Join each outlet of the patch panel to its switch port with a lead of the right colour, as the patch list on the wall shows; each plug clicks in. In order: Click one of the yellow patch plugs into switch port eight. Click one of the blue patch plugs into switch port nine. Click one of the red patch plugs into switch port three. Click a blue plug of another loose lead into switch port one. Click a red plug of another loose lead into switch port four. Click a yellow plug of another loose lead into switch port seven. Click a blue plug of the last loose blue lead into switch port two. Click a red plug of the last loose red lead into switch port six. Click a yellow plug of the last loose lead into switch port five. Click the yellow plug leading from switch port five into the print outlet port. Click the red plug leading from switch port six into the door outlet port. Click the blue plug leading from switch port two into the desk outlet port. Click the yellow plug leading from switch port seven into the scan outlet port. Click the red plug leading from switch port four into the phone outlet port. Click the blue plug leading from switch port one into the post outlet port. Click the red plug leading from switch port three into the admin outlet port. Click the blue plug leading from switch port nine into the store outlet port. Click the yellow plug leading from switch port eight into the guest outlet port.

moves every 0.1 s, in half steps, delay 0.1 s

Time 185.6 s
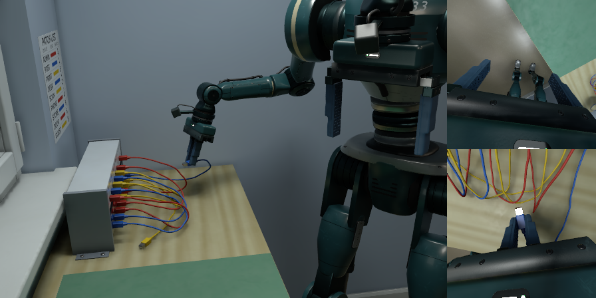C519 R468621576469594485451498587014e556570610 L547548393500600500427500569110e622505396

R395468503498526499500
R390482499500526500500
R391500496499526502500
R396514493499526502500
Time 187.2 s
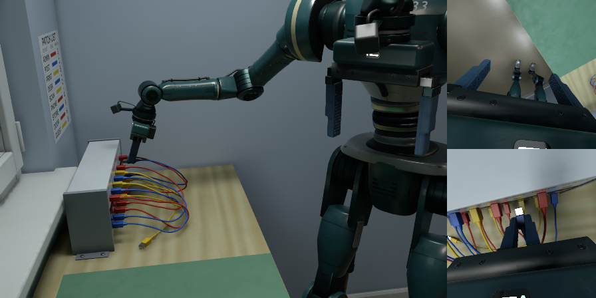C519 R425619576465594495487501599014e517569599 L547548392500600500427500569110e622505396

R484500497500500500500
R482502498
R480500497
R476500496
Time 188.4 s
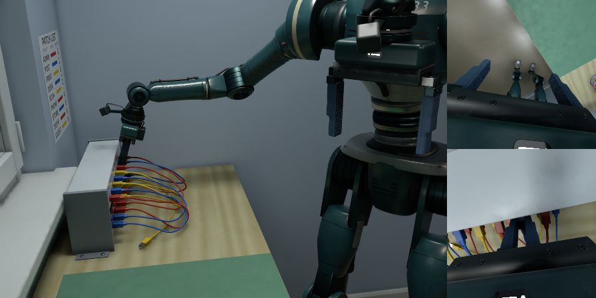C519 R418619575467594496488500599014e510567594 L548548393499600500427500569110e622505396

hold
R503500497
hold
hold
R503500497500500500510
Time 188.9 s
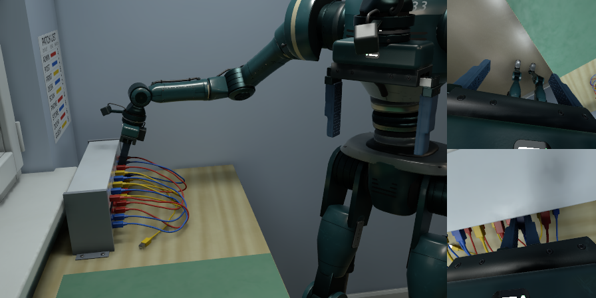C519 R418620575465594496488500599014e511568595 L547548393500600500427500569110e622505396

R503500497500500500509
hold
hold
R503496499
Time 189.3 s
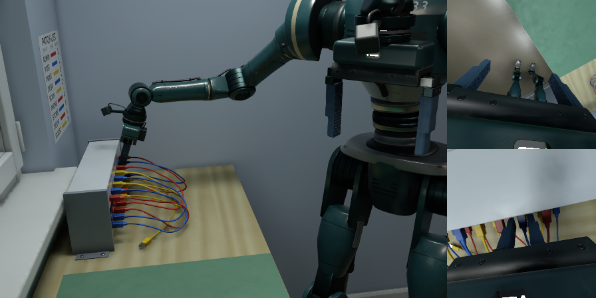C519 R419619575465594496488500599023e511568595 L547548392500600500427500569110e622505396

R513476488499500502500
R525456471499502504500
R535462438497504509500
R538480410498506512500
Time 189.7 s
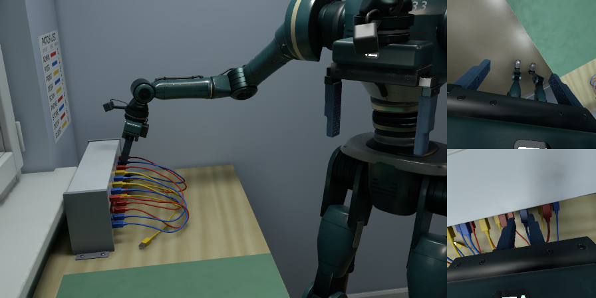C519 R421616574464593496488500599023e514568597 L547548393500600500427500569110e622505396

R538494397499506515500
R537496394499506515484
R539498395499506515500
R539498395499504515500
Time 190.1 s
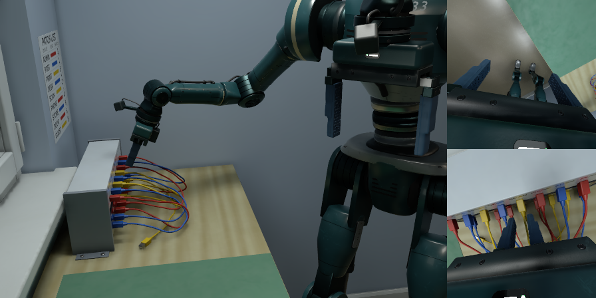C519 R430612552455589497493500600017e518574594 L547548392500600500427500569110e622505396

R538498397499504515500
R538496397497506514500
R538502397499506515500
R537512401499506515500
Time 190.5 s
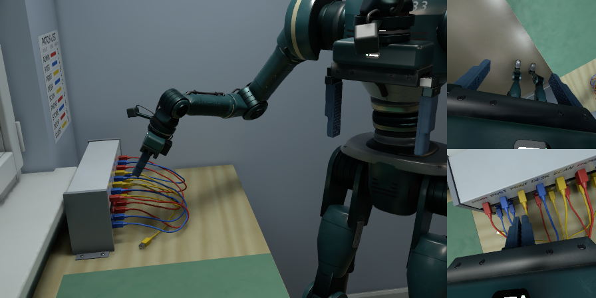C519 R438612529445584498497500600003e519582585 L547548393500600500427500569110e622505396

R532540416498506516500e517534447
R525570435500506517500e528532457
R516592461500506517500e535528468
R509596480499506515500e536522477
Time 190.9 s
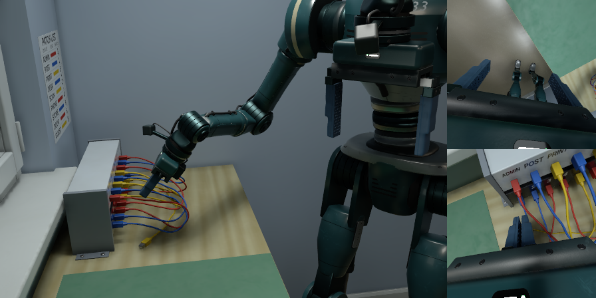C519 R445620511436576502502500600003e522589573 L547549392500600500427500569110e622505396

R505584493500504511500
R503560499499502508500
R502532501
hold
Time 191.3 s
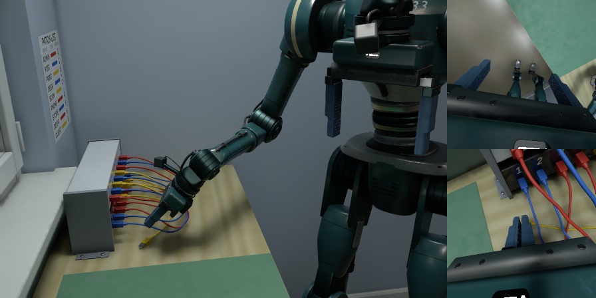C519 R446637508429570504506500600003e528593568 L547548392500600500427500569110e622505396

R500500500
hold
R496502501
R483516500
R470530502
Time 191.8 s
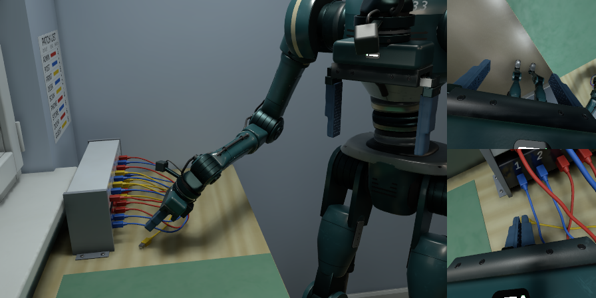C519 R446639508429570504506501600003e529593568 L547549392500600500427500569110e622505396

R466534501502500501500
R470530500
R477524500
R481520500
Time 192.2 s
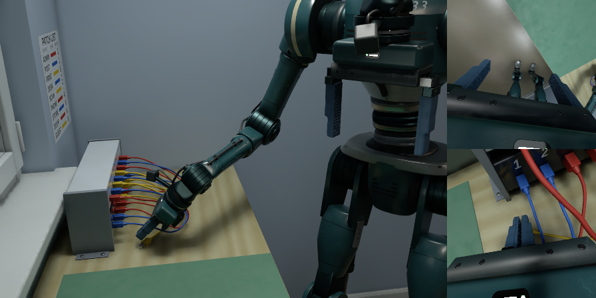C519 R439646509429570505506500600003e526593564 L547549392500600500427500569110e622505396

R483518500
R487516500
R512510496
R542504489
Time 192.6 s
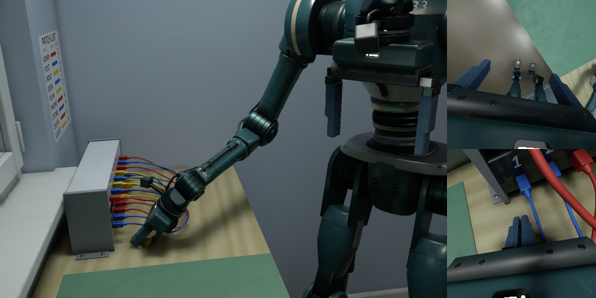C519 R436649509429570504506500600003e524593561 L547548392500600500427500569110e622505396

R556502486
R558502486
R553502489e524508511
R544496490
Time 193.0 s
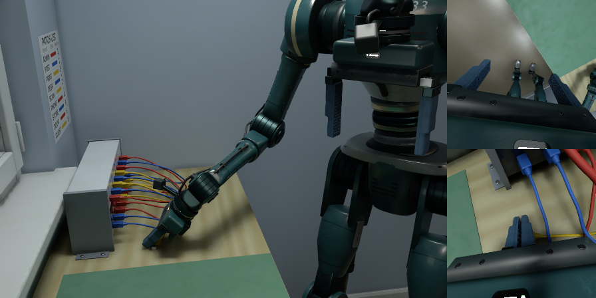C519 R445650506428570504506500600003e530595562 L547548392500600500427500569110e622505396

R524474493
R505450498
R499444502
R504452501
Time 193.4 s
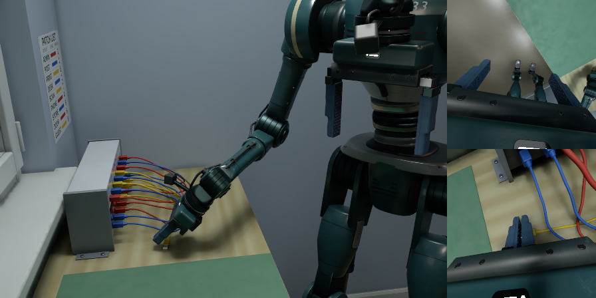C519 R451646505429570504506500600003e532595565 L547548392500600500427500569110e622505396

R504472499
R502490501
hold
hold
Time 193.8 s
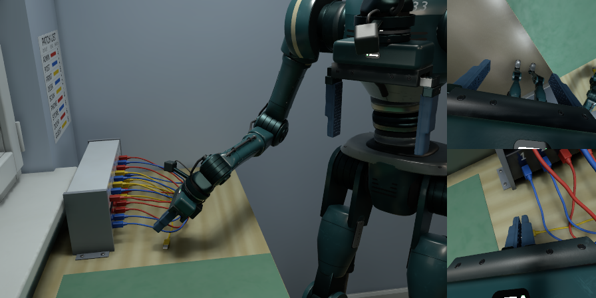C519 R452638505429570504506500600003e532595566 L547548392500600500427500569110e622505396

R500496500503492492520
R501492498506482483500
R500490500508476477500
R503490499507474475500
